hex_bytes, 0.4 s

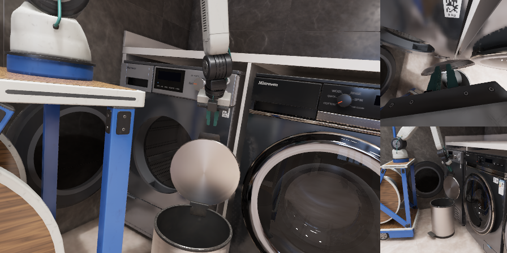R 100 133 917, 10 87 49, 98 0 -19, 14. Camera 859, 2 17 98, 99 -13 0

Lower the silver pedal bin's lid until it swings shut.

81E7FC836800800800DEC
